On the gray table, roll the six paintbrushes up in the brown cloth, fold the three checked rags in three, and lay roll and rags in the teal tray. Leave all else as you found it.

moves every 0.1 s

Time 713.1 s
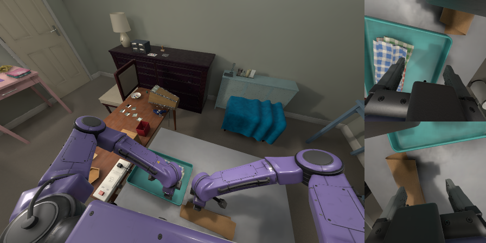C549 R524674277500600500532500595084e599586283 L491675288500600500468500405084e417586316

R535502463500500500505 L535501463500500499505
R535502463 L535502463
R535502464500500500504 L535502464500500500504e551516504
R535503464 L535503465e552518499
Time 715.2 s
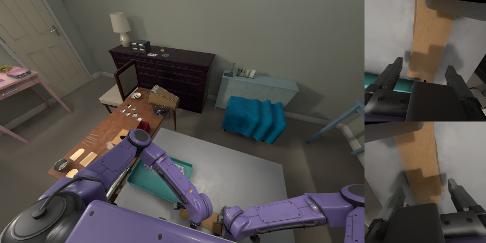C549 R550688254500600500532500595093e622590260 L517688265500600500468500405093e456603314

R500516500 L500516500e498511495
R500513500 L499513500500501500500
R500509500 L499510500
R500508500 L500508500
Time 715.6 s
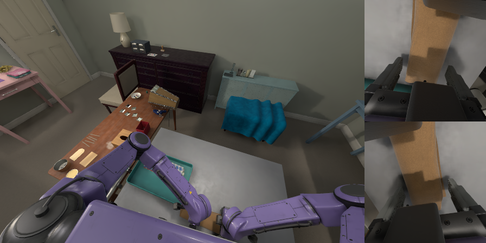C549 R550692254500600500532500595093e621593260 L517692265500600500468500405093e456606312

R500508499 L500508500
R500508500 L500508500
R500507500 L500507500
R500505500 L500505500
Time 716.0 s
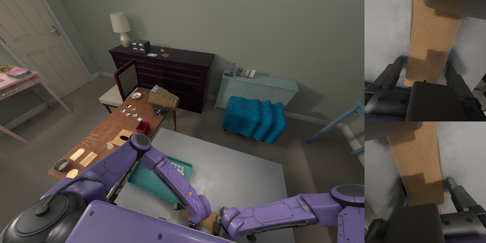C549 R550695254500600500532500595093e620594261 L517695265500600500467500405093e456607312

R499504500 L500503500
R500502500
L500501500
hold
hold
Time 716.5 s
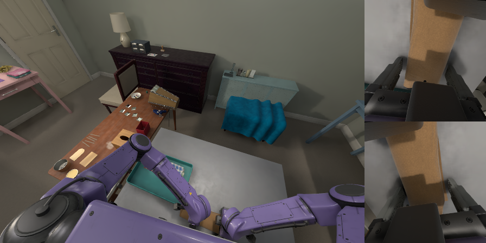C549 R550696254500600500532500595093e619595261 L517696265500600500468500405093e456607312

hold
R500500500500500500497 L500500500500500500497
R500500500500500500496 L500500500500500500496
R500500500500500500497 L500500500500500500497
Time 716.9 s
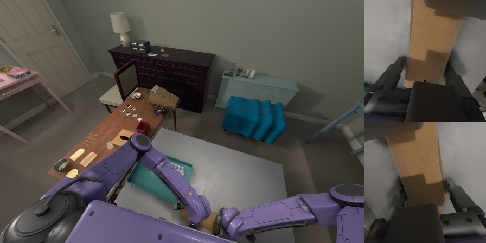C549 R550696254500600500532500595087e619595261 L517696265500600500468500405087e456607312

hold
R500500500500500500497 L500500500500500500497
hold
R499500500500500500497 L500499500500500500497
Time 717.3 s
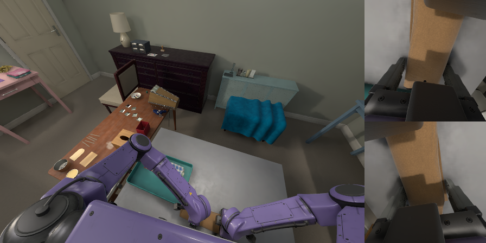C549 R550696254500600500532500595081e619595261 L517696265500600500468500405081e456607312

hold
R500500500500500500497
hold
R500500500500500500497 L500500500500500500497
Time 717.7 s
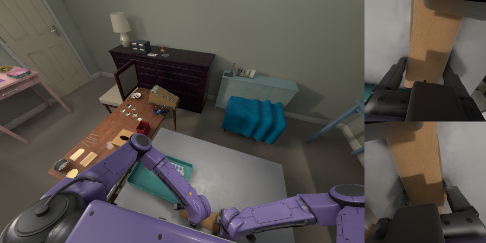C549 R550696254500600500532500595075e619595261 L517695265500600500468500405078e456607312

L500500500500500500496
R500499500500500500497 L500500500500500500497
hold
R500500500500500500497 L500500500500500500497
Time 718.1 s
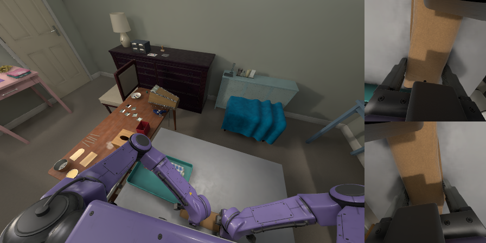C549 R550695254500600500532500595069e619595261 L517695265500600500468500405072e456607312

hold
L500500500500500500497
hold
hold
hold
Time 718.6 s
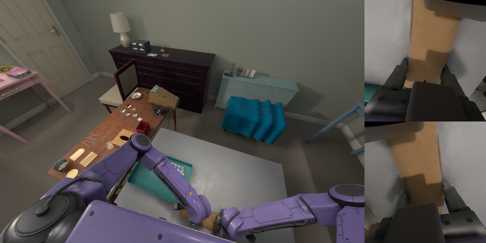C549 R550696254500600500532500595070e619595261 L518695265500600500468500405069e456607312

R500500500500500500497 L499500500500500500497
R500500500500500500496 L499500500500500500496
R500500500500500500497 L500500500500500500497
L500500500
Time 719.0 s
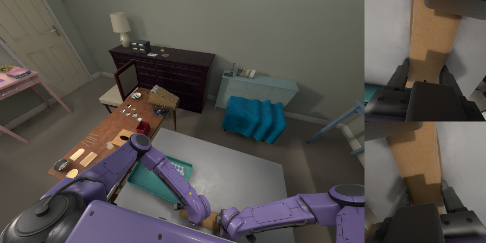C549 R550696254500600500532500595064e619595261 L517696265500600500468500405063e456607312

R500500500500500500497
hold
hold
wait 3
R500499500500500500503
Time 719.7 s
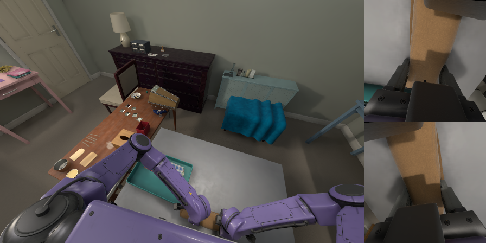C549 R550696254500600500532500595061e619595261 L517696265500600500468500405063e456607312

hold
R500500500500500500497
hold
hold
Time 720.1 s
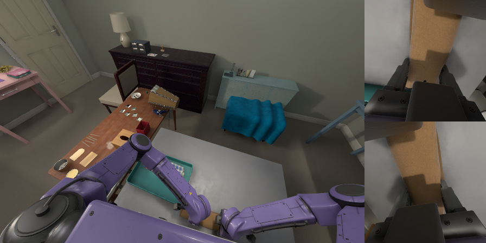C549 R550696254500600500532500595061e619595261 L517696265500600500468500405063e456607312

hold
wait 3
R500500500500500500503
hold
hold
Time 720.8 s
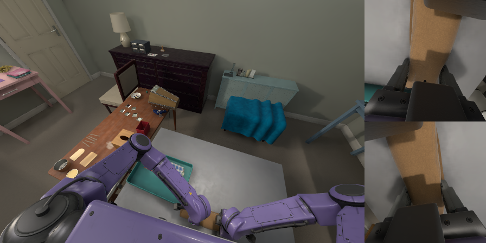C549 R550696254500600500532500595064e619595261 L517696265500600500468500405063e456607312

R500499500500500500497
hold
hold
hold
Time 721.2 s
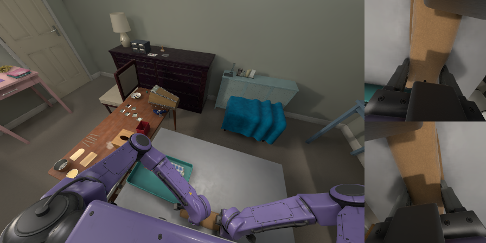C549 R550695254500600500532500595061e619594261 L517696265500600500468500405063e456607312

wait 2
R500500500500500500503
hold
R500500500500500500497
hold
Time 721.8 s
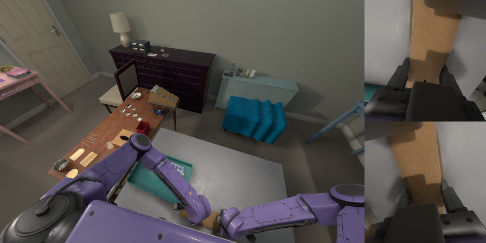C549 R550695254500600500532500595061e619594261 L517696265500600500468500405063e456607312

hold
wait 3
R500500500500500500503
hold
hold
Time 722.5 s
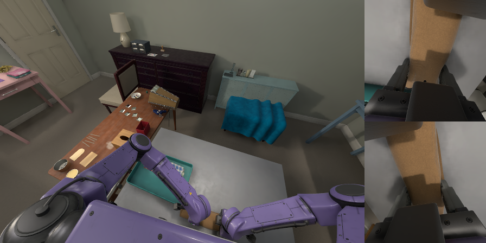C549 R550695254500600500532500595064e619594261 L517696265500600500468500405063e456607312

R500500500500500500497
hold
hold
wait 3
R500500500500500500503
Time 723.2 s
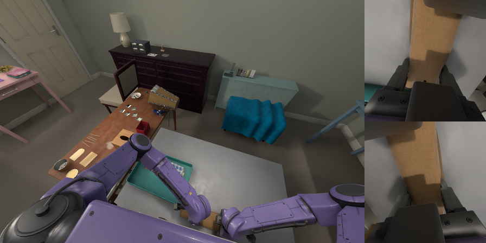C549 R550696254500600500532500595061e619594261 L517696265500600500468500405063e456607312

hold
hold
R500500500500500500497
hold
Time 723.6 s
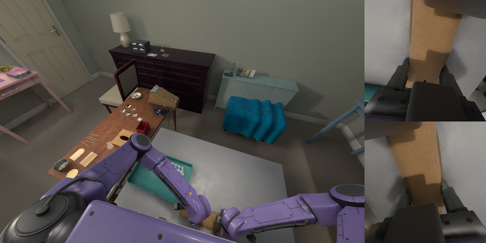C549 R550696254500600500532500595061e619594261 L517696265500600500468500405063e456607312

R499500500500500500497 L500500500500500500497
L500500500500500500508
R500500500500500500497
L500500500500500500497
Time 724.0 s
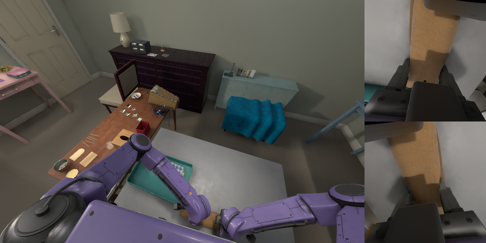C549 R549696254500600500532500595055e619595261 L517696265500600500468500405061e456607312

hold
L500500500500500500497
hold
hold
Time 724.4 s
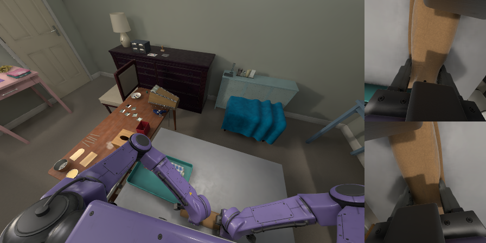C549 R550696254500600500532500595055e619594261 L517696265500600500468500405054e456607312

R500500500500500500497 L500500500500500500497
R500500500500500500508
R500500500500500500497 L500500500500500500497
hold
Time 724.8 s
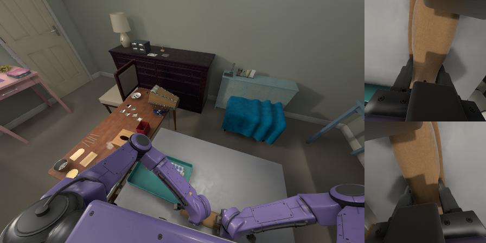C549 R550696254500600500532500595049e619594261 L517696265500600500468500405049e456607312

R500500500500500500497 L500500500500500500497
hold
hold
hold
R500500500500500500497
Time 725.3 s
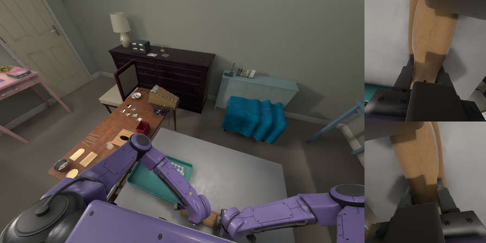C549 R550696254500600500532500595047e619594261 L517696265500600500468500405047e456607312

R500500500500500500496
R500500500500500500508
R499500499500500500497 L499500499500500500497
hold
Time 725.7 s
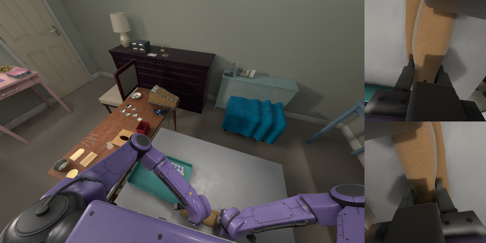C549 R550696254500600500532500595041e619594261 L517696265500600500468500405043e456607312

R499500500500500500497 L500500500500500500497
hold
R500500500500500500497 L500500500500500500497
hold
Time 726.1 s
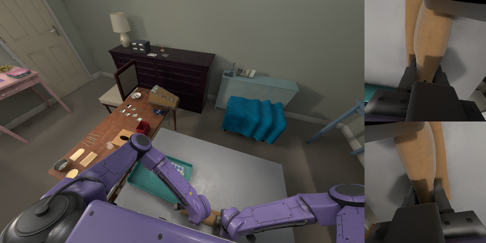C549 R549696254500600500532500595035e619595261 L517696265500600500468500405037e456607312

R500500500500500500497 L500500500500500500497
L500500500
L500500500500500500497
hold
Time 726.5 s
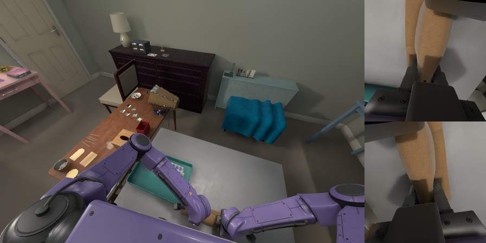C549 R549696254500600500532500595034e619594261 L517696265500600500468500405033e456607312

L500500500500500500497
hold
hold
hold
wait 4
